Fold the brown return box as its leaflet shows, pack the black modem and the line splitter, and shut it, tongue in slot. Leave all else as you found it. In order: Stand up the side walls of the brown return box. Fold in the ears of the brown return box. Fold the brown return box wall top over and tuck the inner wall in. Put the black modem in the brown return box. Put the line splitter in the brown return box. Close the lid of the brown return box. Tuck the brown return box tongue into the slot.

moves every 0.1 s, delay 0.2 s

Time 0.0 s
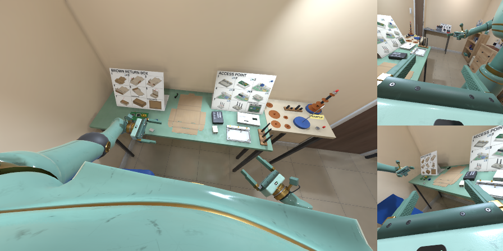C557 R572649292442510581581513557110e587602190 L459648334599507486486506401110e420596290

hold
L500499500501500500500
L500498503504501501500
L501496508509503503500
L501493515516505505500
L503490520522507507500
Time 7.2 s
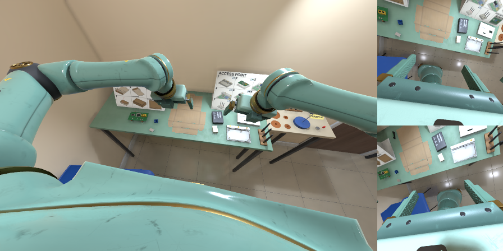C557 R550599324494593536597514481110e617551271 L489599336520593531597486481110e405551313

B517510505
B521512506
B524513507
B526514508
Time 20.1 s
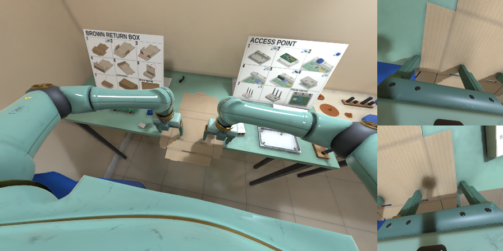C557 R531631314494600501598506481092e596565280 L479631323506600499598494479093e406562307

R499489496500500502500 L499489497499500498500
R499488490501500505500 L497488491499500496500
R497491481502501509518 L494491481498500492517
R495495471503501514500 L490495472497501487500
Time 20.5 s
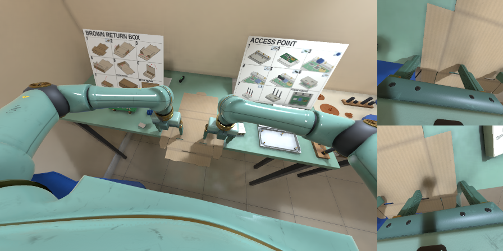C557 R530629313494600501598506481092e597564280 L479629323507600498598493479093e405561307

R494503472503501516500 L491503473497501484500
R495511485503500516500 L497512484496501484500
R496518497502500516500 L502519495496500484500
R497520501502500516500 L503520500496500484500
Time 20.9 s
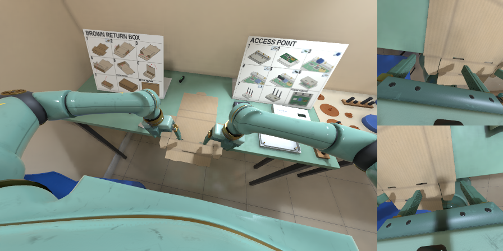C557 R529627304476597505595524481092e607568271 L476627313523597495595476479110e393562299

R498515501503500512500 L502515500498500488500
R499507500 L500507500
L500502500
hold
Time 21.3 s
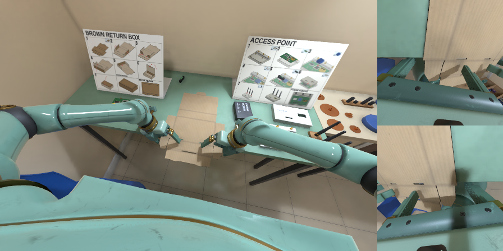C557 R527634303457590508588544482110e611575260 L477634312543590490588456480110e388566292

R500500500500500500490 L501500499500500500490
hold
hold
L500499500
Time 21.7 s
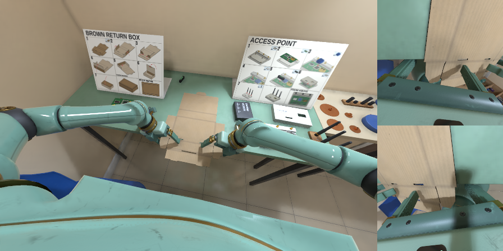C557 R527635303456589509588545483108e611576259 L477635312544589490587455480100e388567291

R500500499500500500464 L500499500500500500464
hold
hold
L499501500
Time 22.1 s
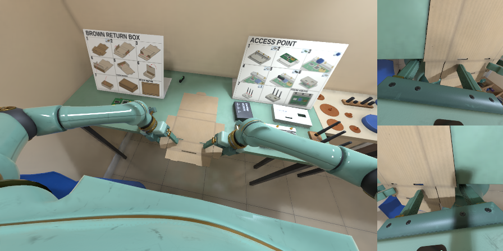C557 R527635303456589509588545483070e611576259 L477635312544589490587455480070e388566291

hold
hold
R500500500500500500497 L499501500500500500497
L499501500500500500496
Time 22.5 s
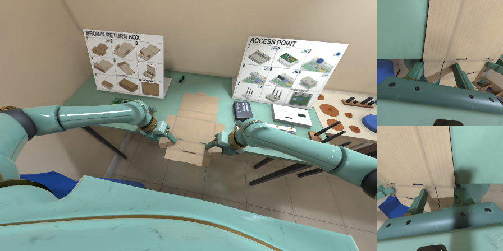C557 R527635303456589509588545483064e611576259 L477635312544589490587455480064e387566291

R500500500500501500497
L500501499500500501497
R500500500500500500497 L500501499
L500501499500500501497
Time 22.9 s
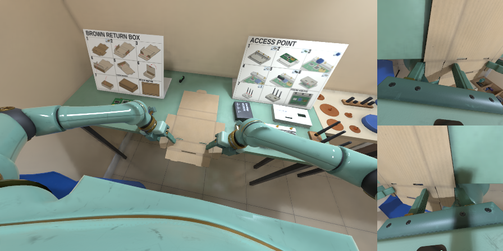C557 R527635303456589509587545482058e612576259 L477635312545589490587454480059e387566291

R499499500499500497500 L500500499500500504500
R499498499498500490500 L500500499501500510500
R500497500497499486500 L500499500503500514497
R500497500497499486500 L500498500504501515500
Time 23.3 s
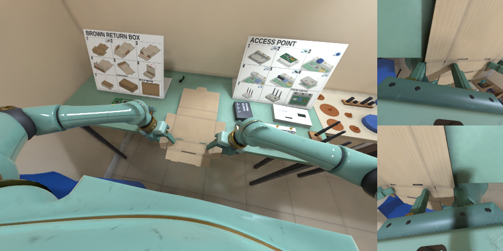C557 R528635303459591508589542481056e611575260 L476634312541591491589458481057e387566291

R499496501497500486497 L501498500503501515500
R499496501497500484500 L502497500503501516497
R498496501497499484500 L502497500503501516500
R497496501497499484497 L503497499503501516497
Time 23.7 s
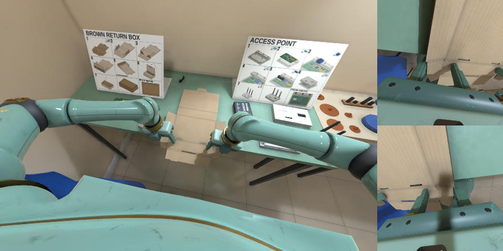C557 R528633303479598504596521480054e606572269 L476633312521598496595478480053e393565298

R497495501497499487500 L504496499502501513500
R496492501498499493500 L504493499501501507500
R496491503 L505493502
R496493508 L508493506
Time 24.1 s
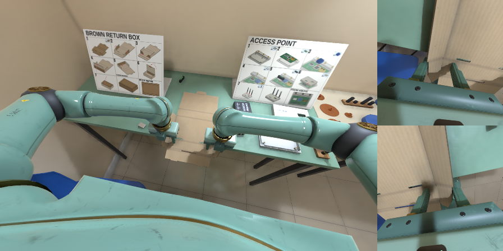C557 R528631303499600500598501480051e596566279 L476631312501600500598499479050e404563305

R496494515 L510494512
R496494521 L512494517
R495492523 L513493519
R493490520501500500500 L514490516
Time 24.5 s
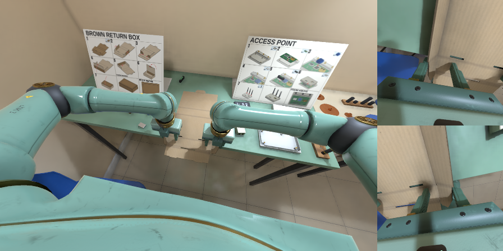C557 R527628307500600499598500480051e594564282 L479629316500600500598500478050e407562308

R493491514 L512491510
R496495507 L507494504
R499498502
hold
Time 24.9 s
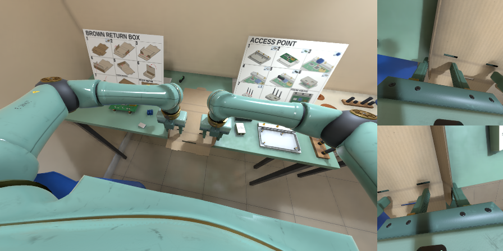C557 R524625315500600500598500480051e590562285 L484626322500600500598500478050e412560311

hold
R491497501501501505500 L501497500499501495500
R483495503502501509500 L502495501498501491500
R483496503502501511500 L505496500498501489500
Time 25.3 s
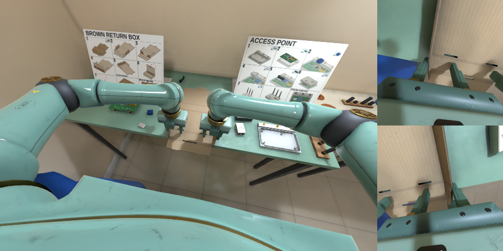C557 R524625315499600500598501480051e590561285 L484625322501600500598499478050e413560311

R487498502502500512500 L508498498498500488500
R490500501503500513500 L510500497497500487500
R491501501503500513500 L510502497497500487500
R491502500503500513500 L508503497497500488500
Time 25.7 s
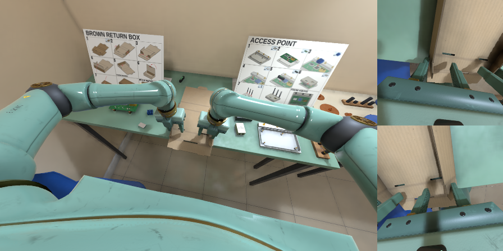C557 R518624316484599503596517479051e591565283 L486624322516599496596483478050e407562308

R492503500502500511500 L508502497498501489500
R496502499501500505500 L504499499499501495500
R500501498499500497500 L500498500500501503500
R505501497497499490500 L494497501502500510500
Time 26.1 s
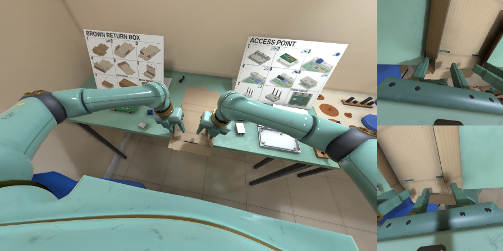C557 R517624317471595507593530480052e596569279 L488625322530595494593470478051e402565304

R511500496496499486497 L489497501504500514500
R516503492498500490500 L483502499503500511500
R518508488499500495500 L479508497501501506500
R517513487 L479513495
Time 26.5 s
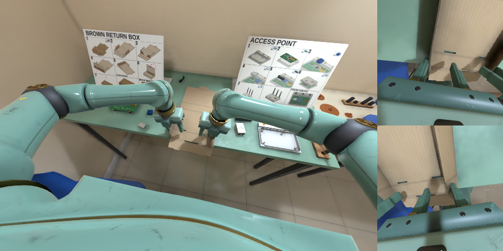C557 R520624315485599503597515479048e593565282 L485624322516599497596484477050e405562307

R513514489 L483514496500500501500
R507509493500500499500 L490509497
R503504497 L496503499
hold
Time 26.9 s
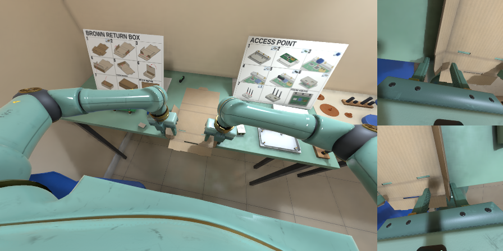C557 R526629311487599503597513479048e597567278 L477629321512599497597487477050e401563304

L500500500
hold
R503499499500501500500 L503500500
R505499499 L506500499500501500500
R504499499
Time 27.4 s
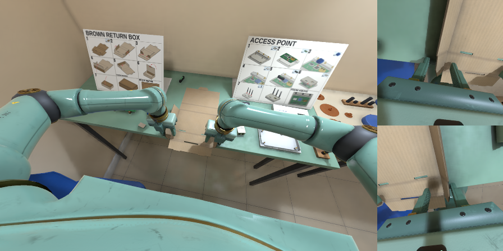C557 R527629311488599503597512479048e598567278 L476629320512599497597488477050e400563303

R502500499500500500495 L502499500500500500495
R500500499
R499500499500500500495 L500499500500500500495
hold
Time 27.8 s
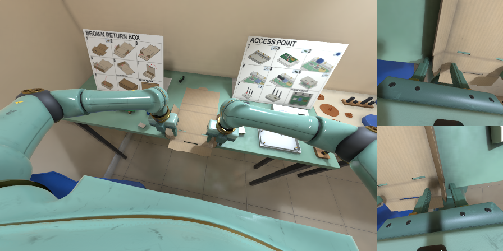C557 R528629310488599503597512478043e599567277 L478629320512599497596488476044e402563304

R500499500500500500495 L500500499501500500495
hold
R500500500500500500495 L499500499500500500495
hold
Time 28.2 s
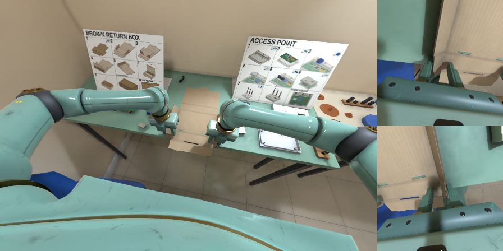C557 R528629310488599503597512478033e599567277 L478629320512599497596488476034e402563304

R500500499500500500495 L500499500500500500495
hold
R500499500500500500495 L500499500500500500495
L500500500
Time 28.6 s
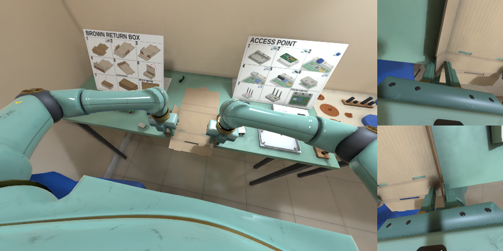C557 R528629310488599503597512478023e599567277 L478629320512599497596488476024e402563304

R500499500500500500495 L500500500500500500495
hold
R500500499500500500496 L500500499500500500496
hold
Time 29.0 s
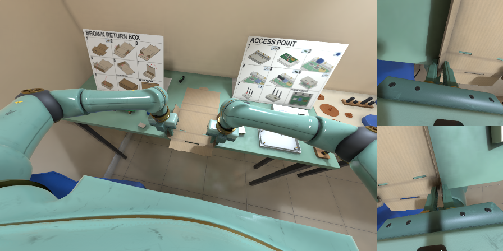C557 R528629310488599502597512478014e599567277 L478629321512599497596488476014e402563304

R500500499500500500497 L500500499500500500497
hold
R500499500500500500497 L500500500500500500497
hold
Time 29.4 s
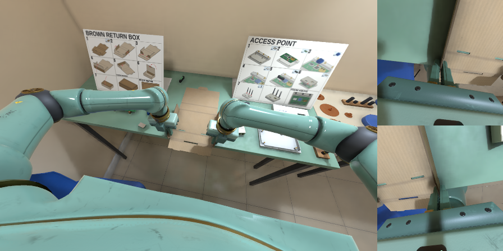C557 R528629310488599502597512478003e599567277 L478629320512599497596487476006e402563304

R500499500500502500500 L500500500500498501500
R498499501499512500505 L502500499499487501500
R495499502497523500500 L506499498497475501500
R495499503496529500500 L508499499497469501505
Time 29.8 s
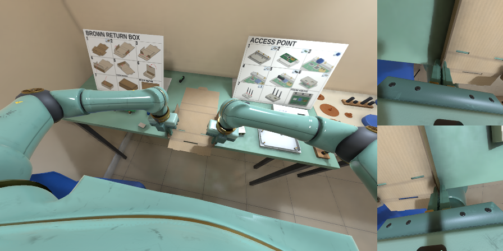C557 R528629310488599502597513477002e599567277 L478629320512599497597487477002e402563304

R495499504497531500500 L508499499497468502500
R496499504497531500500 L508499500497468501500
R496499505496531500500e495501503 L507499501496468501500
R497499506496531500500 L507499503496468501500
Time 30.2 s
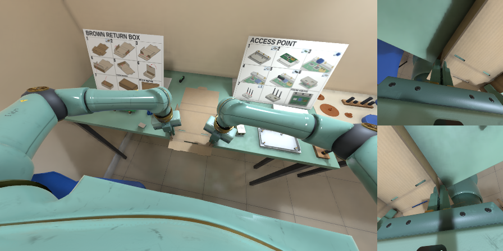C557 R525629312488599502581511443002e597566279 L481629320512599497598489517002e405563306

R498500507496531500500 L506499503497468502500
R499499507497530500500 L506500504497468502500
R500499507497531500500 L505500505497467502500
R501499508496531500500 L504500506497467501500
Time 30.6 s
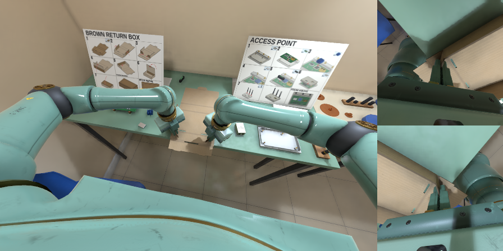C557 R523628314487599502549508413002e594566281 L485628320512599497580492559002e408563307

R502500508496531500500 L503500507497468501500
R503500508496531499500 L501500507497468502500
R503500508496532499500 L500500508497468502500
R504500508496532499500 L499500509497469502500
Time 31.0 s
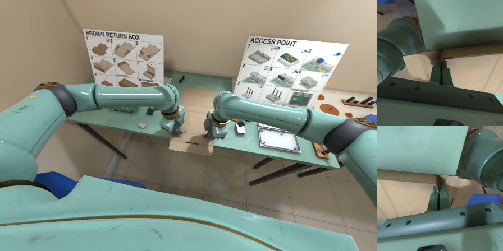C557 R523628317486599502508503400002e593565282 L488628323513599497546496589002e410562309

R505500507496531499500 L498500509496469502500
R506500507496531499500 L498501508496469502500
R507501507495531499500 L497501508496469503500
R508501506495531499500 L496501508496469503500
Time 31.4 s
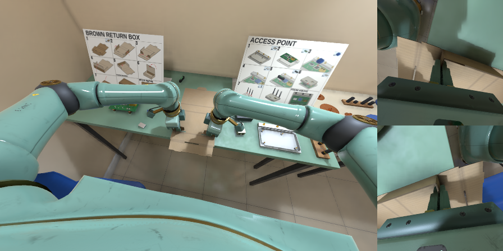C557 R523628321487599503463498407002e592564283 L488628326513599497502502600002e412561310

R507501504496527499500 L495501507497474502500
R503500500499505499500 L497501501500496501500
R499500495502481498500 L499500495502519501500
R498500493503469498500 L500500492503531501500
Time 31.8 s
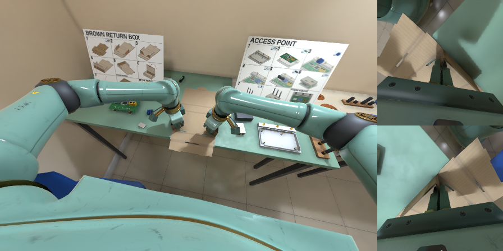C557 R525628323487599503428493431002e592562283 L488628329513599498460507591002e412560310

R498500492503466498500 L499500491504534500500
R499500492504466498500 L498501491504534500500
R500500491504466498500 L497501492504534501500
R501500491503466498500 L496500491504534501500
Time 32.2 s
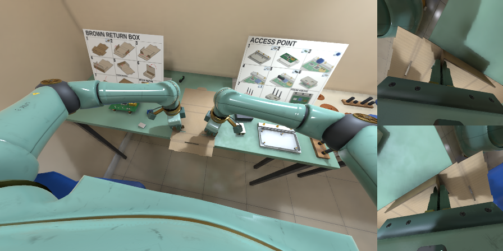C557 R523628321487599503456497410002e592563283 L488628327513599498494503600002e412561310

R502500491503468499528 L495500492503532500528
R502500494502480499500 L495500495502520500500
L498500498501508501500
R500500499
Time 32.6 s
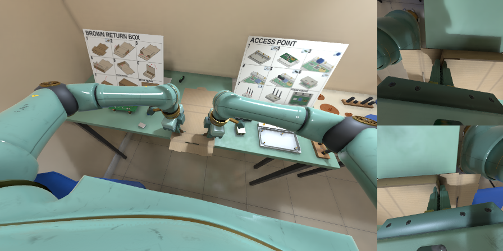C557 R523628318487599502502503400017e593565282 L487628323513599498540497591017e410562309

hold
hold
hold
hold
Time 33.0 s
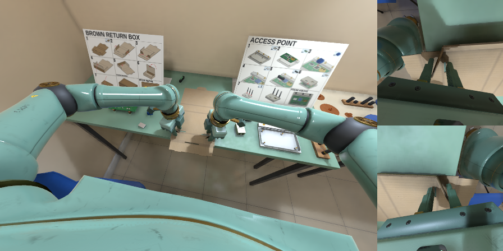C557 R523628317488599502509503400030e593565282 L487628323512599498547497588030e410562309

R500487500 L500487500
R500473499500499500500 L501475500500501500500
R501462498502497500500 L501466502500505500500
R501462494503495500503 L501466505500510500504
R502479487507487500500 L500476510501518501500
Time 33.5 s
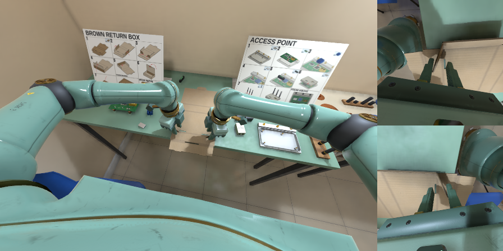C557 R523623317488599502509503400030e594561283 L487623323512599498547496588030e410559310

R502500480511479500512 L500490513502524502510
R503514476513476500500 L501498515502526502500
R503516476514475500513 L501500516502527502511
R502517475514475500500 L500501516502528502500
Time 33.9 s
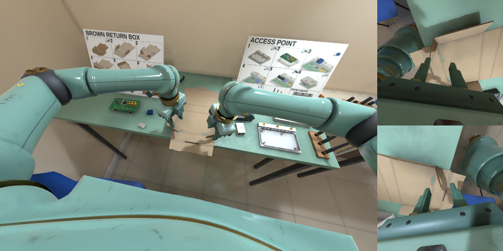C557 R524614312487599510527513405045e599557281 L487614327510599497567496574044e411554312

R501517475514475500513 L500502515502527502510
R501517475514475500500 L500502515502527501500
R502517475513476500512 L500502515502527501510
R501516475513476500500 L500502516502527502500
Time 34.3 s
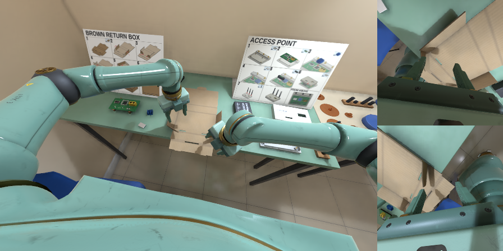C557 R525621302481595524559531425071e606566273 L487614334505600497590497543065e415555313

R500518475514476500513 L500503516503527502510
R498526480515479500500 L501509515503527502500
R495533486514484499507 L500516514502525501510
R493535494512491498500 L500524509501516501500
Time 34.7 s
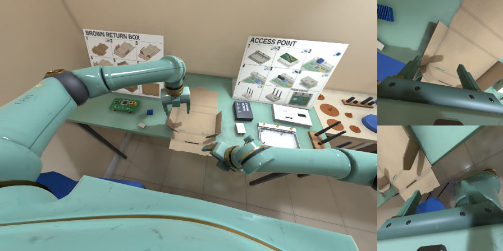C557 R525629292471589534580542458096e612573261 L487615340502600498600498504085e419557314

R491532502511497499500 L499529504
R493523510511500499500 L500527500501501500500
R496513514511501498500 L500520500
R498505510507501499500 L500510500
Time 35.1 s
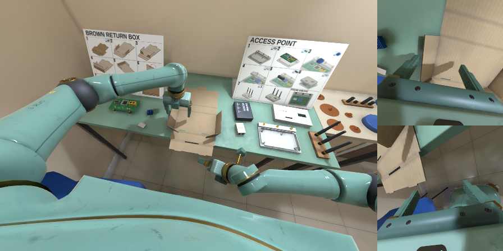C557 R523643289467583545586546479103e611582254 L488625345500600499598500480095e423563313

hold
R500499501501500500500
hold
R500500501 L500500500
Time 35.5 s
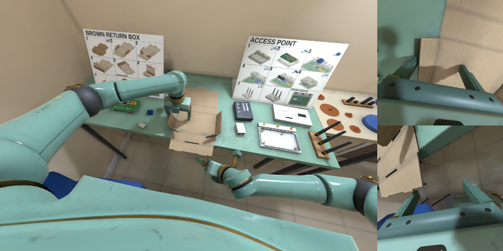C557 R522646293468578553587546483103e608585252 L488630345500600500598500479095e423566312

R499499504500501500500 L499505501
R498498507 L498509503500501500500
R499497507 L499509502
R500494504 L498510501
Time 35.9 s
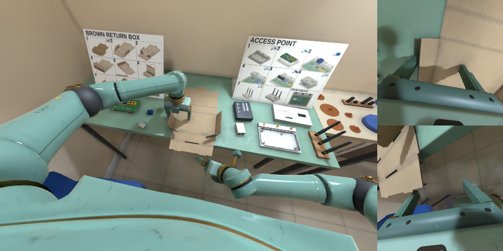C557 R522646294469578554587546483103e608585253 L487631345500600500598500479095e423566312

R501480503500498500500
R501465503500496500500
R502462507500495499500
R503467511499495497500
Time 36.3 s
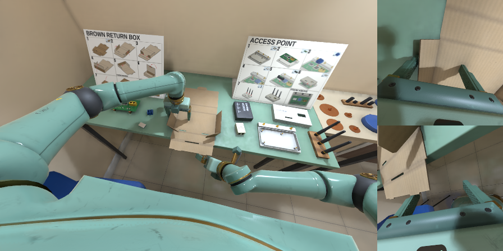C557 R521642296468578554587546484103e608584255 L488632346503600500598497478095e423567312

R503472516499493496500
R504475521500490495500
R507479527499486495500
R509483532498483496504
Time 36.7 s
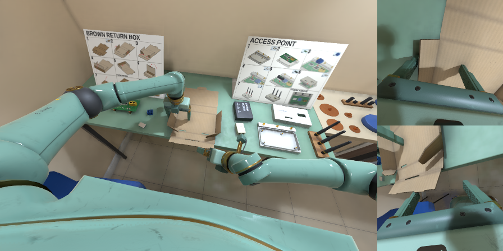C557 R522628299467580550590543492103e611575261 L488632346503600500598497478095e423567312

R509487534496483501500
R508491532495486505500 L498509500
R507494529495490507500 L500509500
R506496527496493508500 L501509499500500504493
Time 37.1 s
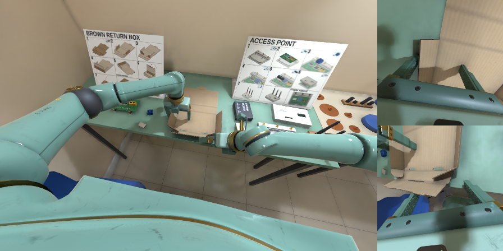C557 R525621310459582539591539512108e614560267 L488632346503600500598497479095e423567312

R502498521495496510500 L504509498
R498499515494499512483 L505509498500500504487
R496498511495502512500 L507509497
R495499508497503510486 L506510497500500503487
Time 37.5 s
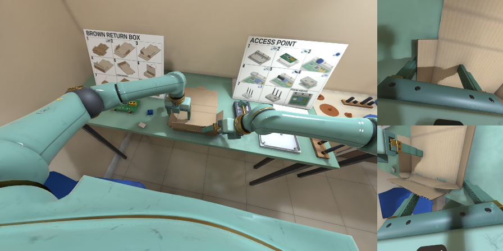C557 R527619319445579527584551520107e615554269 L489632346503600500598497479088e424567312

R497499506498502506500 L506510497
hold
R499500503
hold
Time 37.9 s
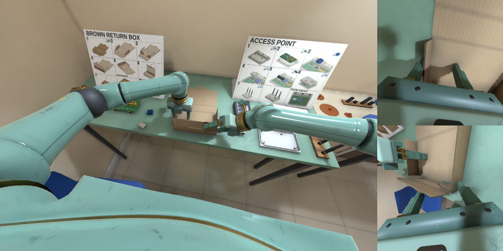C557 R525619322435572524576563516079e615556269 L491631346502600501598498479061e426567312

hold
R502501509498507500500 L501510497500498502500
R504502515494513499495 L501510497500496502500
R504503515489515494500
